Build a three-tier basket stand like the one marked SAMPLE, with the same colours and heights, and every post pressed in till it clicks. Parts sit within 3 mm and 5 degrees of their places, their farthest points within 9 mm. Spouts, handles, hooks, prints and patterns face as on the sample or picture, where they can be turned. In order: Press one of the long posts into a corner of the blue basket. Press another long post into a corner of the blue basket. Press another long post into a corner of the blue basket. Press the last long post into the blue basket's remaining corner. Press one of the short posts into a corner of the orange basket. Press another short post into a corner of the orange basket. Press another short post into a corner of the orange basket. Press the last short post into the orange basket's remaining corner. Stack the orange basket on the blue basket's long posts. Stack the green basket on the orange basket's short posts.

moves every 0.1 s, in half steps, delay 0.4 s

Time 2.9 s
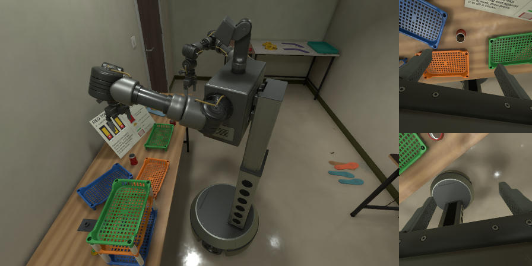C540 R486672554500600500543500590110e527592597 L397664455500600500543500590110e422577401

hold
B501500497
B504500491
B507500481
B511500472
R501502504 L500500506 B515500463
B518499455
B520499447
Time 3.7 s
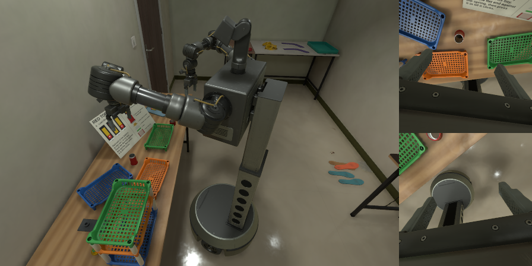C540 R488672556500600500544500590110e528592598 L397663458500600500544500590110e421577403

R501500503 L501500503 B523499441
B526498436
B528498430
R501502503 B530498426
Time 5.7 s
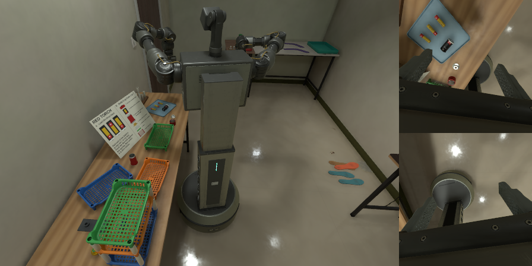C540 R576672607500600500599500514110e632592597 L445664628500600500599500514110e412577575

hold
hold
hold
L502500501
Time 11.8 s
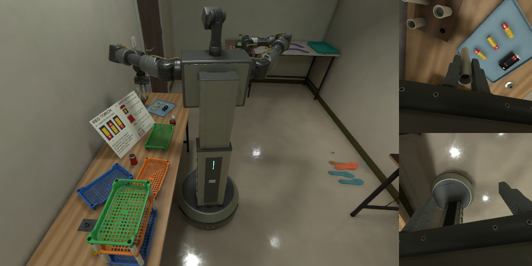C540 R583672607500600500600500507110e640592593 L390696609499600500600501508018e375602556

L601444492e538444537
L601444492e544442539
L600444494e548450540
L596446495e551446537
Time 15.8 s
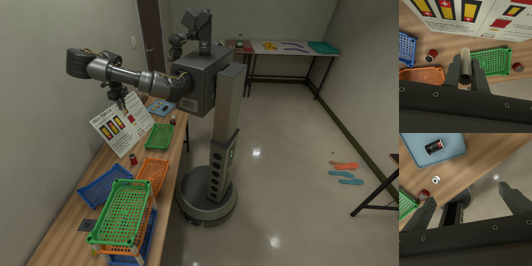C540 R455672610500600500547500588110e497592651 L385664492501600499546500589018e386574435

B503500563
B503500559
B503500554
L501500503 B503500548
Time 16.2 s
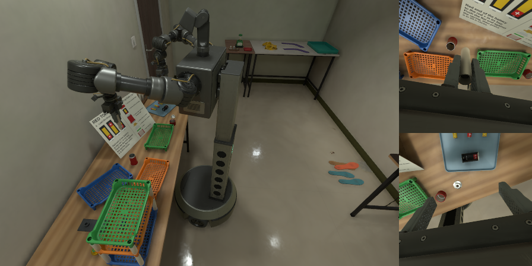C540 R430672593500600500525500597110e462592642 L389664462501600499524500597018e403574406

B502500542
R501500503 B502500537
L499498502 B502500531
B501500524
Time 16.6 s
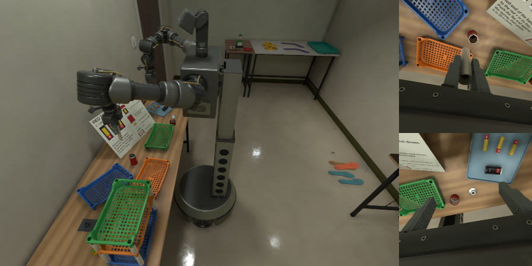C540 R413672575500600500507500600110e435592630 L397664439501600500506500600018e421574387

B501500517
R501500503 L501500503 B501500510
hold
L499500502
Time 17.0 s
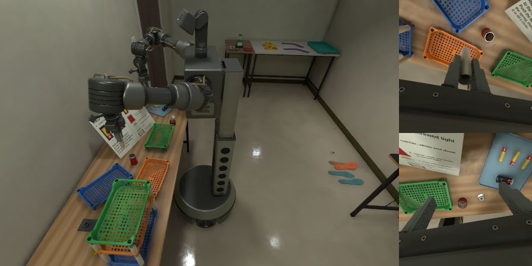C540 R405672563500600500495500600110e420592620 L404664426501600500494500600018e433574377

hold
hold
hold
L493506489
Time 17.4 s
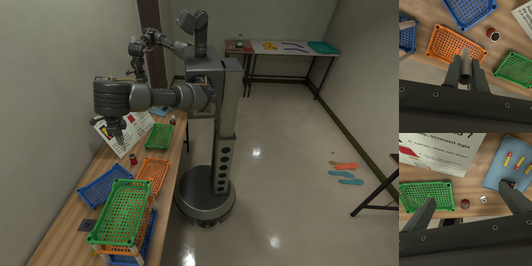C540 R402672559500600500492500600110e416592616 L407664422501600500490500600018e437574374

L484516478500502500500
L471530459500504500500
L459542443500504500500
L451550430499506502500
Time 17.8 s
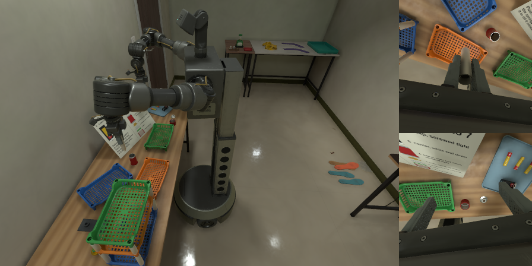C540 R402672559500600500492500600110e416592616 L406664422501600500491500600018e437574374

L446552426499506502500
L445554424499506502500
L444554426499506502500e490534499
L445554424499506502500e487540502
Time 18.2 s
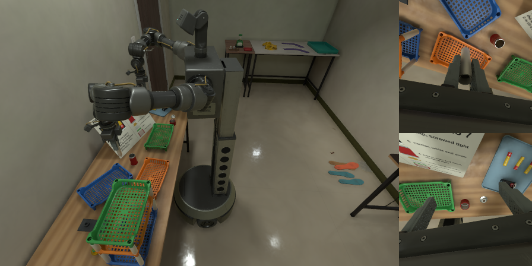C540 R402672559500600500492500600110e416592616 L401670415501600500493500600018e437579372

L442554425499506502500e484550503
L444556426499506502500e480548510
L444556426499508502500e472552521
L447552429499508502500e471554526
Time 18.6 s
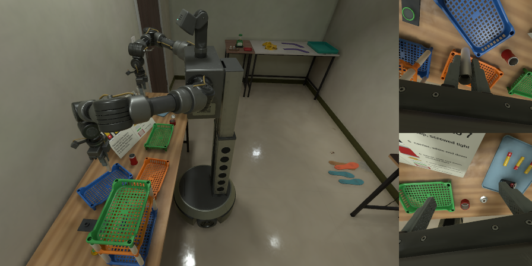C540 R402672559500600500492500600110e416592616 L389681399501600500497500600018e436587370

L451546436499506502500e470554528
L463534452e474544528
L476522471499502502500e485532522
L487508488e491518510
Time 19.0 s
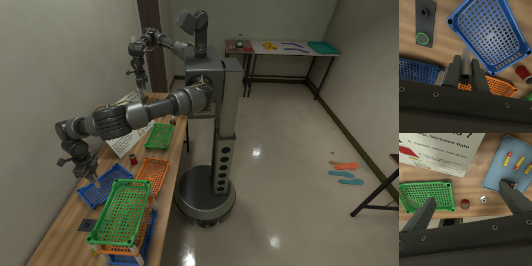C540 R402672559500600500492500600110e416592616 L378693384501600500502500600018e432597372

hold
hold
hold
hold
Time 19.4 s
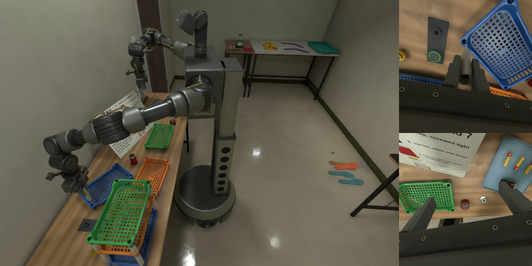C540 R402672559500600500492500600110e416592616 L370700373500600500505500600018e427606378

L500512500
L500526500
L500540500
L500544500
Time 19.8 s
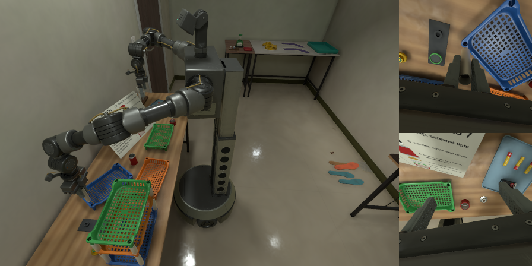C540 R402672559500600500492500600110e416592616 L370701373500600500505500600018e427607378

L500536500498500499500
L499524502
L502518501
L502516501
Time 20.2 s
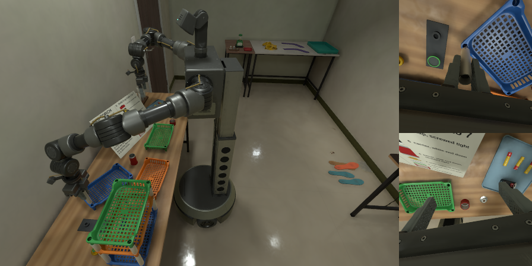C540 R402672559500600500492500600110e416592616 L370707373500600500505500600018e426610379

L500518500
L500522500
L500524500
L500532500
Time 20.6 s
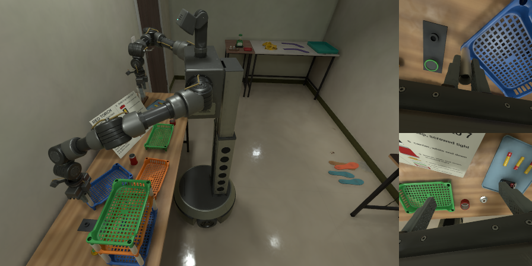C540 R402672559500600500492500600110e416592616 L370712373500600499505501600018e425615381

hold
hold
hold
R489496507500500500460e510486509 L500518500
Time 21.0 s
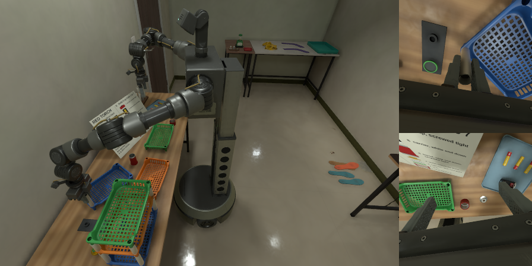C540 R403672560500600500492500600110e416592616 L370714373500600499505501600018e424617383

R482488524501502503460e521470521 L500504500500500500518
R472480548500502506460e538458539 L500500500
R466478573499504510500e553458552 L500498500
R463484591498506514460e560482563 L502480501
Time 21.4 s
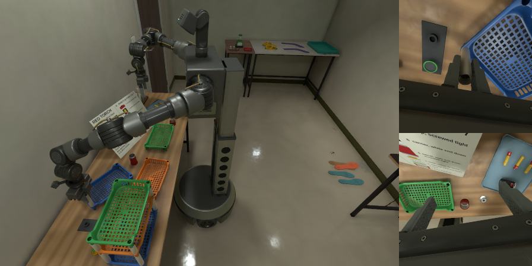C540 R403672560500600500492500600110e416592616 L370714373500600499505501600018e424617383

R462496601500506515460e558512567 L501464503
R458516600500504515470e554530561 L502442501
R458532594500504515500e552532554 L502424501
R460550586501506515500 L508408509
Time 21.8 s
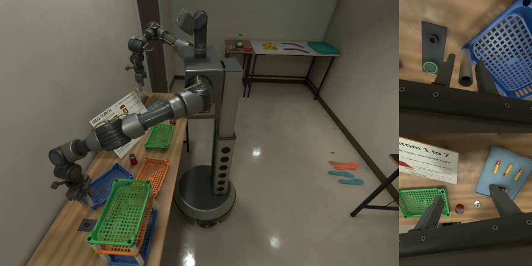C540 R397668571495600499494500600073e423585623 L369714373501600500505500600036e425617382

R464562581501506515500 L515398517e523424474
R467572578501506515500 L523394526
R470576574500504515500 L525396533
R471582571500504513500 L525396535e525428487
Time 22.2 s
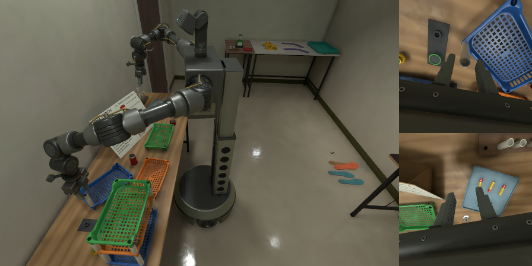C540 R388672591485599499498501600036e435589636 L370701373500600499505501600036e426609378

R471582566500504513500 L525398533e522422497
R472578562500506513500 L526402531e524416503
R473570559500504513500 L524412529e521428507
R480552544501502511500 L518432523e517446507
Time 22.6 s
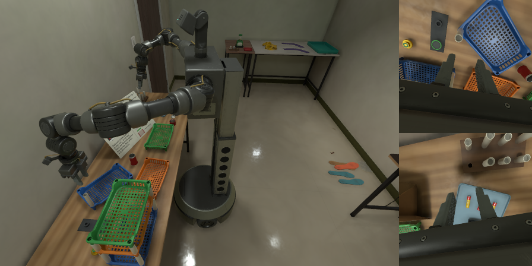C540 R382687607475597500501500600036e442599643 L374679379500600499505501600036e432594373

R487534527502502507500 L512456514e510460509
R493516510501502504500 L505480506e503476509
hold
hold
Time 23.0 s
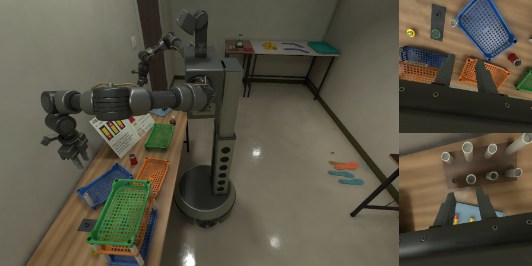C540 R376702620468595501504500600036e446607646 L379659385500600499505501600036e437578372

hold
hold
hold
R496514499
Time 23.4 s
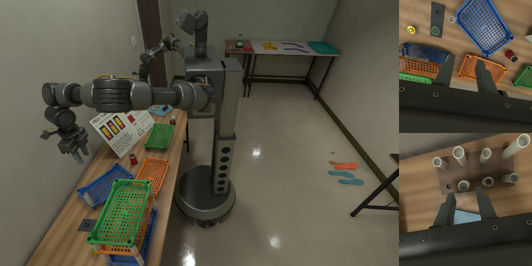C540 R375705623466594502505500600036e446609646 L380656386500600499505501600036e439572374

R490528499
R482548498
R475558500
R479552500 L500500500
R485536500500500500500
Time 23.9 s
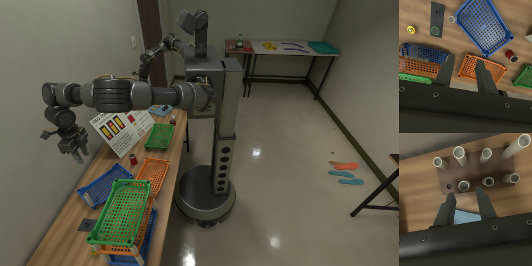C540 R375706623465594502505500600036e446609646 L380655386500600499505501600036e439572374

R492518499
hold
hold
R500498500500500500464
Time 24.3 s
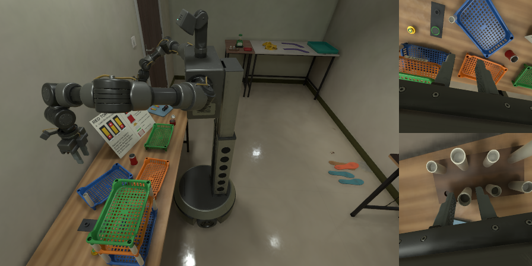C540 R370717623466594502505500600036e440615642 L380656386500600499505501600036e439572374

hold
hold
hold
R501498498
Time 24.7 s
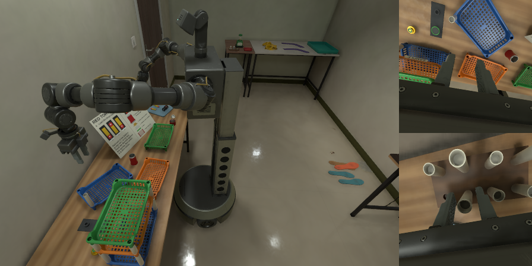C540 R369719623466594502505500600036e439616641 L380655386500600499505501600036e439572374

R500486500e503486503
R500470500500498500500e506480506
R503450497500492500500e515472513
R505436491500486500500e517468514
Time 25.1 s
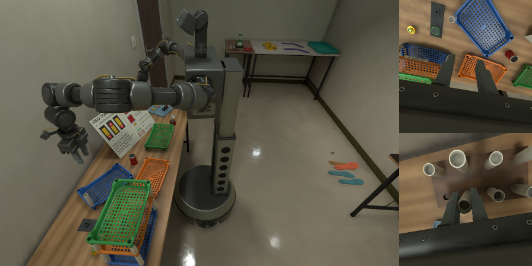C540 R369719623466594502505500600018e439616641 L380656386500600499505501600036e439572374

R507434483500478500500
R505436477498470499500
R508448475498464499500
R507454477500462500500
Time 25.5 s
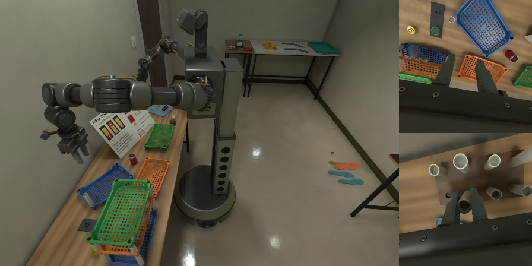C540 R369713622466594501503500600018e440612642 L380656386500600499505501600036e439573374

R507458477500462500500
R507456477500462500500
R508452473500462500500
R511450472500462500500
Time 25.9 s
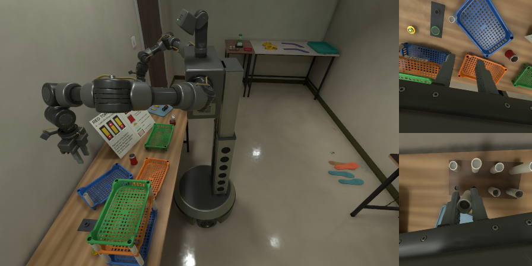C540 R371700618466594493483501598018e444607645 L380656386500600499505501600036e439572374

R511448472501462498500
R512446470501462498500e499470497
R512446470500462500500
R512448470500462500500
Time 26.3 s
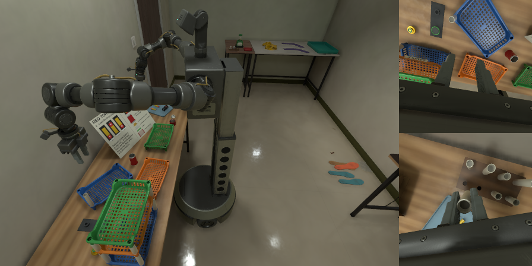C540 R372691613469594485457500590018e447603646 L380656386500600499505501600036e439572374

R514450469500462500500
R514452469500462500500
R515456467500462500500
R513458464501462498500
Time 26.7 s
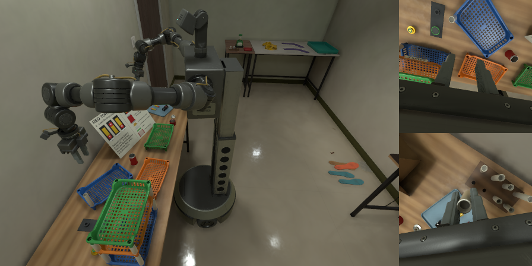C540 R375680607474594477434500575018e447598646 L380655386500600499505501600036e439572374

R514460462501462498500
R515464461498462499500
R517468459498462499500e486472485
R518470457500462500500
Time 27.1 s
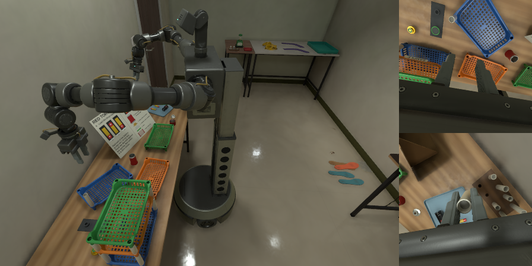C540 R378670601481594471416500554018e446594645 L380656386500600499505501600036e439572374

R518472455500462500500
R521476454500462500500
R521480454500462500500
R520484452500462500500
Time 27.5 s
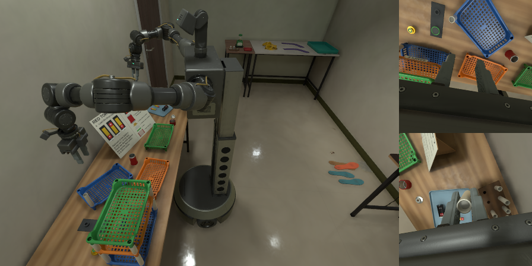C540 R381662593490594467404500529018e443589642 L380656386500600499505501600036e439572374

R520486450500462500500
R523488448500462500500
R523492448500462500500
R523496447498462499500
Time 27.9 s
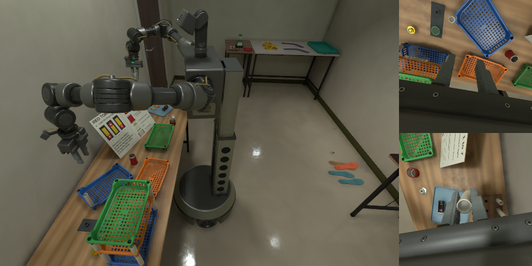C540 R385657583499594466400500501018e439584638 L380656386500600499505501600036e439572374

R524498445498462499500e470482463
R524500445500462500500e469478459
R521498448500464500500
R520498452500466500500
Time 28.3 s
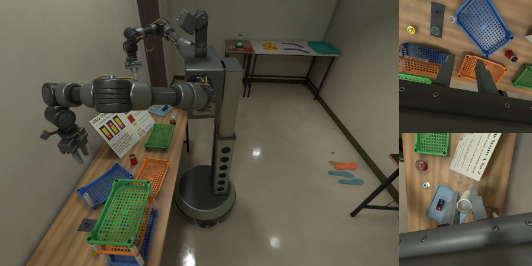C540 R389655573509594467403500474018e433581632 L380656386500600499505501600036e439572374

R516500463500474500500
R509500478500484500500
R506500489
hold
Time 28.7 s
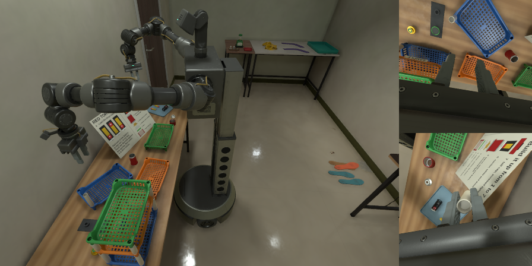C540 R394655561517594470414500449018e427577624 L380656386500600499505501600036e439572374

hold
hold
hold
B500500502
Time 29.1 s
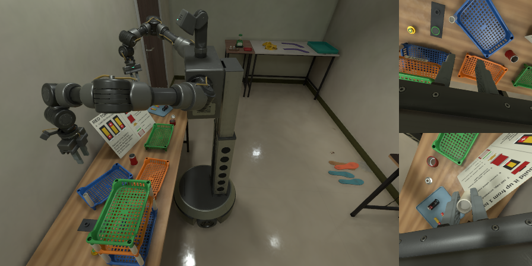C540 R396655555521594473422500438018e423576620 L380656386500600499505501600036e439572374

B500500507
B500500515
B500500524
L501500496 B500500531
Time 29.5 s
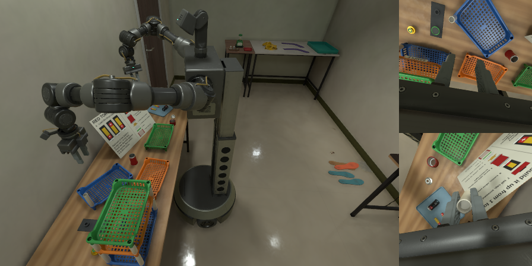C540 R396655555521594473422500438018e423576620 L380656386500600499505501600036e439572374

R499498496 B500500538
L503500497 B500500545
B500500551
L503500499 B500500557
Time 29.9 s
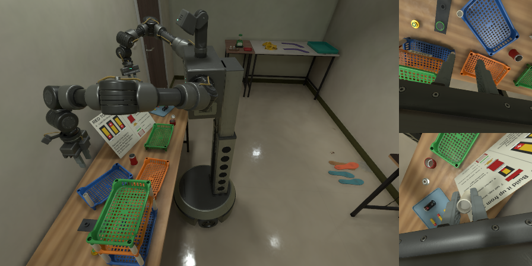C540 R393655549523594474425500434018e418576616 L386655379500600499499501600036e444572371

R501500498500498500500 B500500562
B500500567
B500500571
L503500499 B500500576
